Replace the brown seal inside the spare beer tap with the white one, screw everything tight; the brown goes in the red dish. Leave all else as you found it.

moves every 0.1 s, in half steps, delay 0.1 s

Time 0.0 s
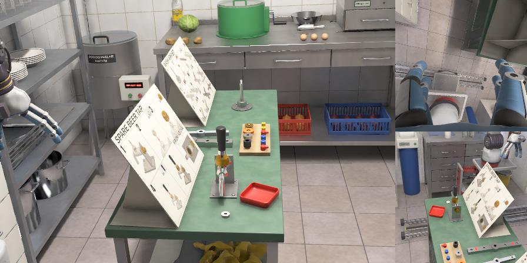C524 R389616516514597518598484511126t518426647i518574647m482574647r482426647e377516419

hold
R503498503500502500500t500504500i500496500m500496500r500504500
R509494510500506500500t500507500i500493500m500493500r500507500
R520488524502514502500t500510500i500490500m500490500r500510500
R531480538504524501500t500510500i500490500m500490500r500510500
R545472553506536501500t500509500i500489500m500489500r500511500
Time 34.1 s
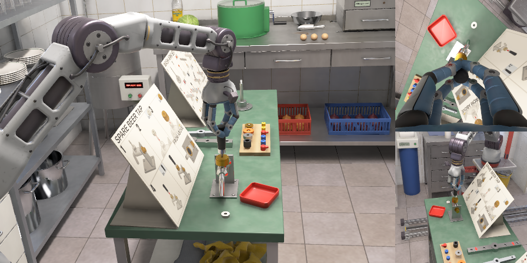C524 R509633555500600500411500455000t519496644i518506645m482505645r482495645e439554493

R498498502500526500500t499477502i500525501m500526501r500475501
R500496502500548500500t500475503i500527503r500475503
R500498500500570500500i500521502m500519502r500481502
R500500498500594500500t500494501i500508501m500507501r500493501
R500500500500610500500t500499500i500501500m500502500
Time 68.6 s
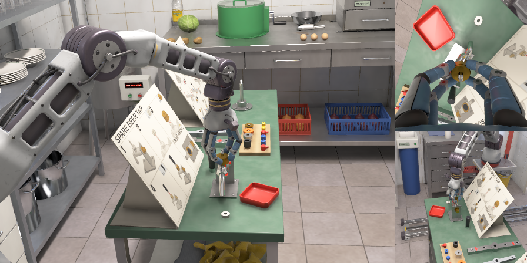C524 R509654555500600500411500455019t519482646i518517646m482514646r482484646e442559496

hold
Rt500507498i500489496m500492497r500509497
Rt500503499i500496499m500497499r500503499
R500500500t500500499i500500499m500500499r500499500
Rt500499500m500501500
R500500500500504500500i500500499
R500500500500512500500t500499500i500501500m500501500r500499500
R500500500500526500500t500497500i500503500m500503500r500497500
R500500500500548500500t499493500i500507500m500509500r500493500
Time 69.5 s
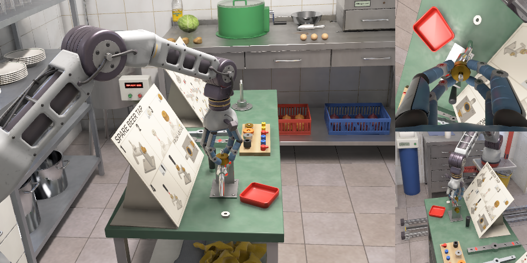C524 R509653555500600500407500463025t519479646i518520646m482518646r482481646e442559496

R500500500500570500500t499493500i500508500m500510500r500491500
R500500500500592500500t499496500i500506500m500507500r500494500
R500500500500610500500t500500501i500502500m500503500r500498500
R500500500500620500500t500501500
R500500500498622500500
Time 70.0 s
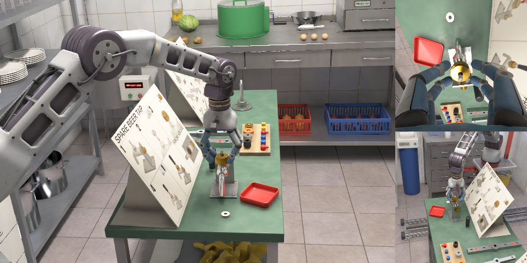C524 R509653555500600501410500544037t518474647i518527646m482526646r482474646e442559496

R500500500498622500500
R500500500500620500500
R500500500500620500500
R500500500498622500500
R500500500498622500500
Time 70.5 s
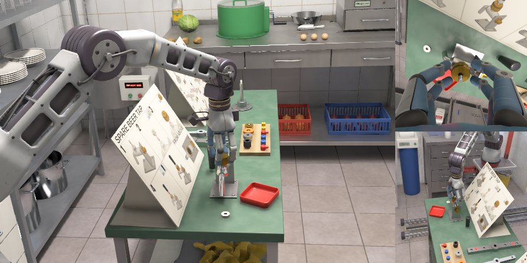C524 R509653555500600500496500600037t518474646i518526646m482526646r482474646e442559496

R500500500500622500500
R500500500500622500500
R500500500498622500500
R500500500498622500500
R500500500500622498500
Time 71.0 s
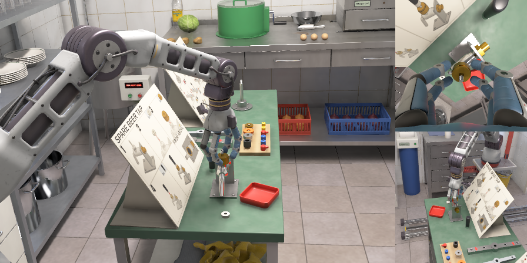C524 R509653555500600500586500551037t518474646i518526646m482526646r482474646e443559496

R500500500500622498500
R500500500500620500500
R500500500500620500500
R500500498498622500500
R500500500498622500500
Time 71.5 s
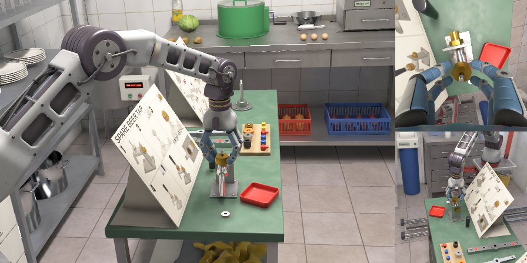C524 R509653555500600500586500448037t518474646i518526646m482526646r482474646e442559496

R500500500500622500500
R500500500500622500500
R500500500498622500500
R500500500498622500500
R500500500498616498500
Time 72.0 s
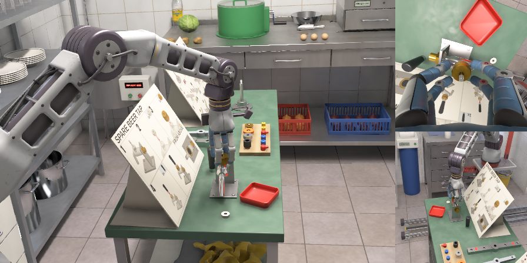C524 R509653555500600500495500400037t518474646i518526646m482526646r482474646e443559496

R500500500500596498500
R500500502500568500500
R500500500500536500500
R500500500500514500500
hold
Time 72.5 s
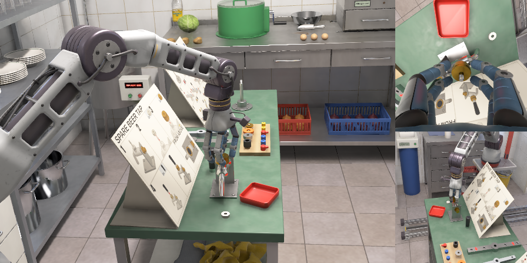C524 R509653555500600500445500416037t518474646i518526646m482526646r482474646e442559496

hold
Rt500501500i500499500m500499500r500501500
R500500500500498500500t500505500i500496500m500495500r500504500
hold
Rt500505500i500496500r500504500
Rt500505500i500496500m500495500r500504500
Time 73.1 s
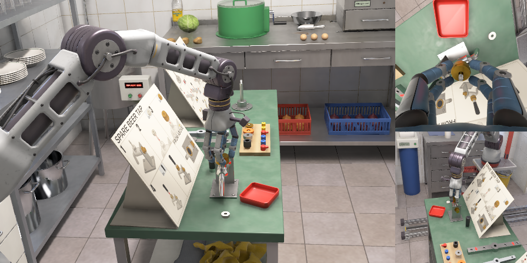C524 R509653555500600500446500416028t518479647i518523646m482522646r482478646e442559496

R500500500500498500500t500505500i500496500r500504500
Rt500499500i500496500m500496500r500504500
R500502500500496500500i500496500m500495500r500504500
R500502500500488500500i500501500r500504500
R500500500500476500500t500502500i500499500m500499500r500501500
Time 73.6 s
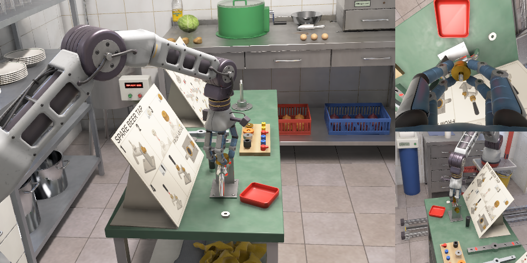C524 R509653555500600500449500414025t518478647i518520647m482517647r482482647e442559496

R500500500500454500500t500507498i500492497m500493497r500507497
R500500500500430500500t500511497i500485495m500487495r500513495
R500500500500406500500i500485495m500487495r500514495
R500498500500390500500
R500498500502380500500t500510496i500485494m500487494r500513495
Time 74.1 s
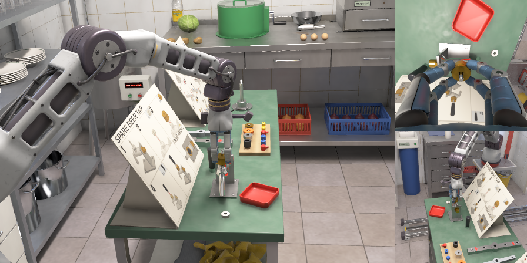C524 R509654555500600500513500401021t519482646i518519646m482515646r482484646e442559496

R500498502502378502500t500511496i500483494m500485494r500515494
R500498502500378502500t500512495i500480492m500483492r500516493
R500498502500378500500m500482492r500517493
R500498502502378500500
R500498502502378500500t499511496
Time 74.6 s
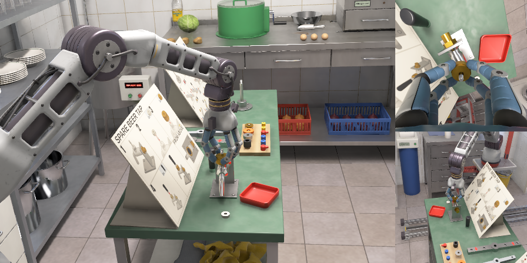C524 R509654555500600500594500465019t519483646i518518646m482515646r482485646e442559496

R498498502502378502500
R499498504500378502500
R499498504500378500500
R497498503502378500500
R497498503502378502500
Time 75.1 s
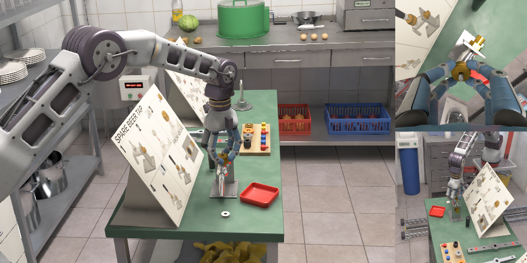C524 R509653555501600500575499566019t519483646i518518646m482515645r482484646e442559496

R497498503500380502500m501484493
R497498503500378500500
R496498501500378500500
R494498501500378500500
R494498501500378502500
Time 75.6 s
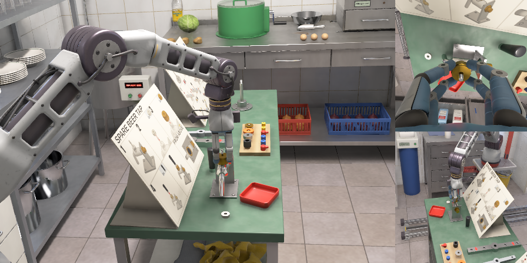C524 R509653555501600500478500598019t519483646i518518646m482515645r482484646e442559496

R496498501500378502500
R496498499500378502500
R496498499500378500500
R496498499500378500500
R496498499500378502500
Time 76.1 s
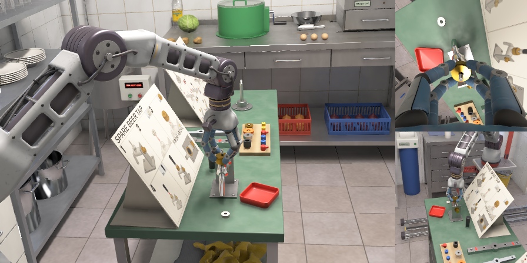C524 R509653555501600500404501527019t519483646i518518646m482514645r482484646e442559496

R498498498500384502500
R498498498500404500500
R498498498500430500500
R498498498500462500500
hold
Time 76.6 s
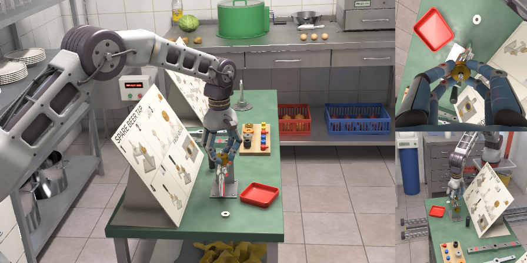C524 R509653555500600500411500455019t519483646i518518646m482514645r482484646e442559496

Ri501481492m501484494r501517493
Ri501481492m501484494r501517493
Rt499509496i501486494m501488495r501513495
Rt500503499i500495499m500496499r500505499
Rt500499500i500501500m500501500r500499500
R500500500500502502500
R500500500500504502500i500501500m500501500
R500500500500512500500t500500499i500501500r500500499
R500500498500526500500t500497500i500503500m500503500r500498500
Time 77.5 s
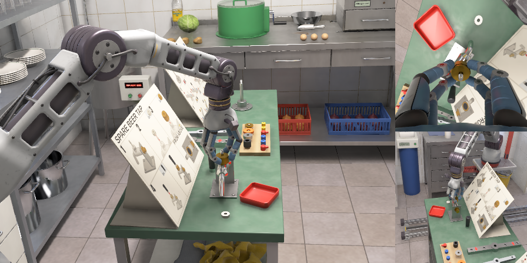C524 R509653555500600501410500456023t520480646i518520646m482516646r482482646e442559496

R500500500500548500500t499493500i500507500m500509500r500493500
R500500500498570500500t499493500i500507500m500510500r500491500
R500500500498594500500t499496500i500504500m500507500r500492500
R500500500498610500500r500497500
R500500500500620500500t500501500
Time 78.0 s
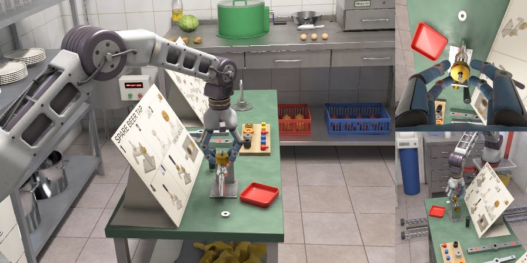C524 R509653555500600500401500514037t519473646i518526646m482525646r482473646e442559496

R500500500500622498500
R500500498498624500500
R500500500498622500500
R500500500500622500500
R500500500500622500500
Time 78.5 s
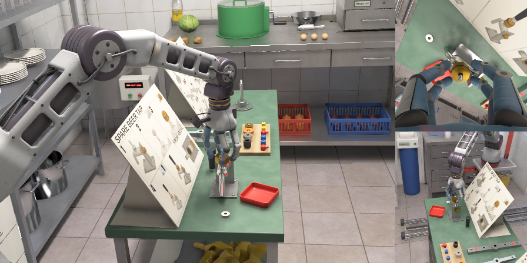C524 R509653555500600500465500594036t519474646i518526646m482526646r482474646e442559496

R500500500500624500500
R500500502498624500500
R500500500498622500500
R500502500500622500500
R500500498500622498500
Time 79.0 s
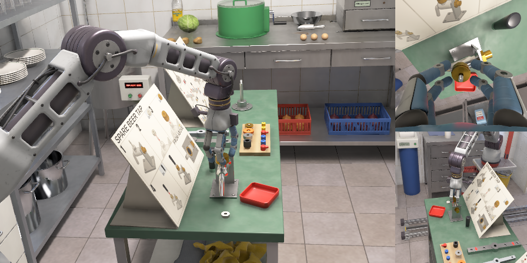C524 R509653555500600500567500574036t519474646i518526646m482526646r482474646e442559496

R500498500498618500500
R500500502500598500500
R500500500500570500500
R500500498500536500500
R500500500500514500500
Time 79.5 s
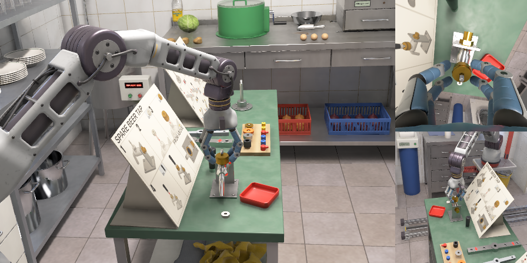C524 R508653555500600500600500500036t519474646i518526646m482526646r482474646e442559496

hold
hold
R502500500500498500500t500501500i500499500m500499500
Rt500504500i500495500m500496500r500504500
R500500500500498500500
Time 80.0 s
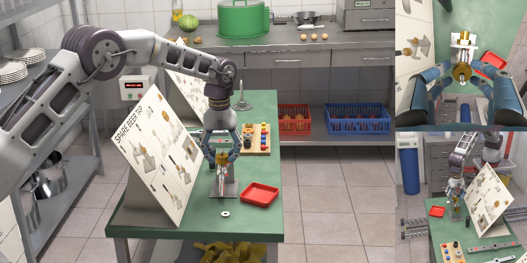C524 R509653555500600500600500498036t519474646i518526646m482525646r482474646e442559496

R500500500t500504500i500495500m500496500
Rt500504500i500495500m500496500r500504500
Rt500504500i500495500m500496500r500504500
R500500500500498500500t500504500i500495500m500496500
R500500500500496500500t500504500i500501500m500501500r500504500
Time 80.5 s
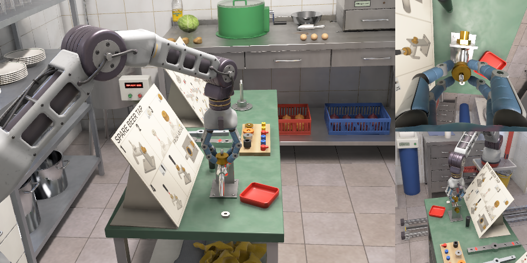C524 R509653555500600500600500499023t519481646i518519647m482520647r482480646e442559496

R500500500500488500500t500499500i500501500m500501500r500504500
R500500500500476500500t500501500i500497499m500498499r500501500
R500500500500452500500t500505498i500488496m500489497r500507498
R500500500500430500500t500511496i500481493m500482494r500514495
R500500500500406500500t500509497i500485495m500485496
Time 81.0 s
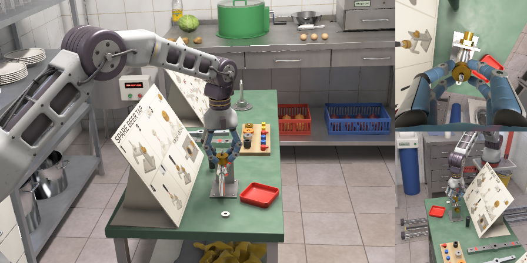C524 R509653555500600500597500524019t519483646i518517646m482518646r482481646e442559496

R500500500500390500500m500488496
R498500500500380500500t499509497i500487495m500488496r500513495
R498500500502378500500t499510496i500485494m500486494r500515494
R500500500502376502500t499511495i500483493m500484493r500517493
R500500500500376502500t499512495i500482493m500483493r500518493
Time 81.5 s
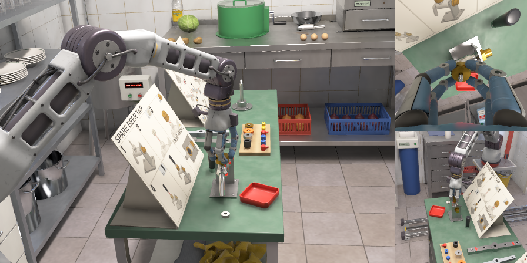C524 R509653555500600501533499594016t519484646i518516646m482517646r482483646e442559496

R500500500500378500500
R500498500500378500500
R500498500500378500500
R500498500502378500500
R500498500502378500500
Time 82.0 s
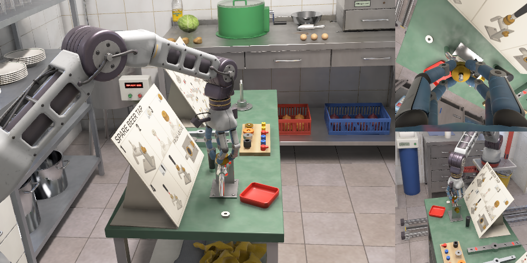C524 R509653555500600500432500573016t519484646i518516646m482516646r482483646e442559496

R500496500500376500500
R500494502500376500500
R500492502502382500500
R500494500502404500500
R500498500500430500500
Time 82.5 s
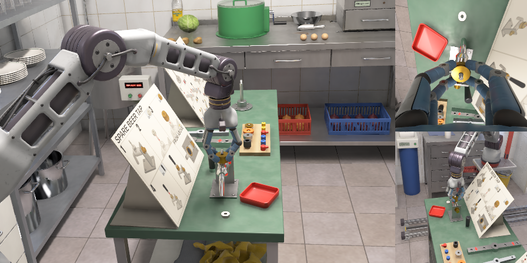C524 R509652555500600500403500477016t519484646i518516646m482516646r482483646e442559496

R500500500500462500500
hold
Rt499510496i501485494m501487495r501514494
Rt499508497i501488496m501490496r501511495
R500496500m501490496
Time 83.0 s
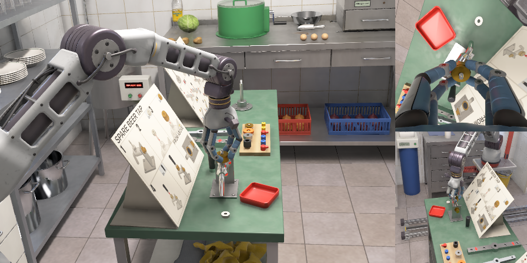C524 R509652555500600500411501455016t519484646i518516646m482516646r482483646e442559496

R500488500i501488496m501489496
R500478500i501488495m501489496r501512496
R500460500
R500446500500504500500
R502442498500522500500t499509496i501486494m501487495r501513495
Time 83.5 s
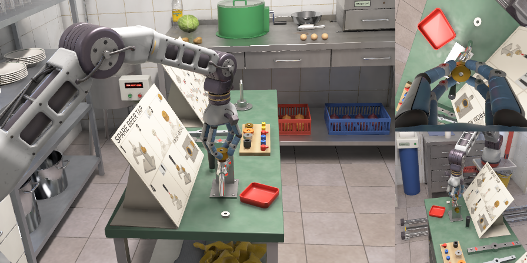C524 R509646555500600501411501455016t519484646i518516646m482517646r482483645e441556495

R505452495498544500500t499510496i501484494m501485494r501515494
R511468485498570500500t499512495i501482493m501483493r501517493
R517484476500590500500i501482493m501483494r501517493
R524508462500600500500m501483493r501517493
R528528453500602500500i501483493m501484494
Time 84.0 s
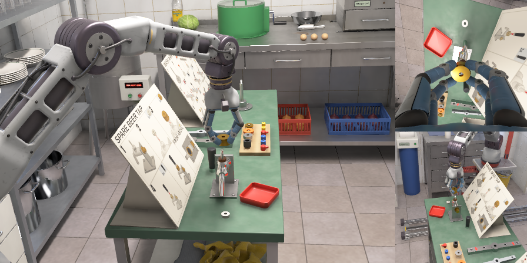C524 R511638551500600500400500508015t519484646i518515646m482516646r482483645e441554491

R533544447498602500500
R535550445500602500500
R537554444500602500500
R536552443500602500500
R537552444498602500500
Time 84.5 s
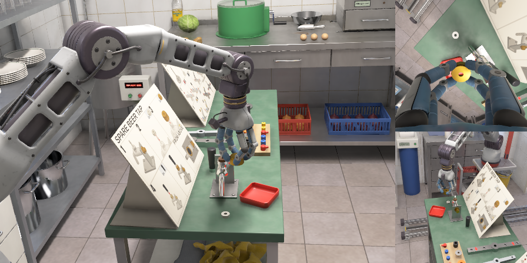C524 R520649538500600500445500584015t519484646i518516646m482516646r482483645e448556486

R534552443498602500500
R534552443500602500500
R534550443500602498500
R535552445498602500500
R533552447498600500500
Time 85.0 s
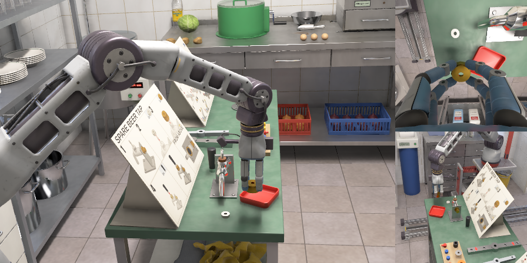C524 R529663523500600500532500595015t519484646i518516646m482516646r482483645e455562481

R531550454500592500500
R524546462500582498500
R514540478500564498500i501482492m501484493r501517493
R506534490500548500500i501482492m501484493r501517493
R500528498500526500500i501483492m501484493r501517493
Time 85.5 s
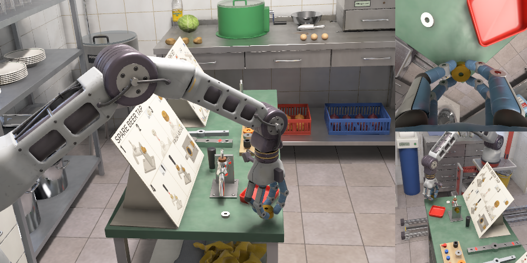C524 R535675514500600500586500551015t519484646i518515646m482516646r482483645e461568478

R500522500i501483493m501484494r501517493
R498516500
R500514500500500500500i501483493m501484494r501517493
R500508500i501483493m501484494r501517493
Ri501483493m501484494r501517493
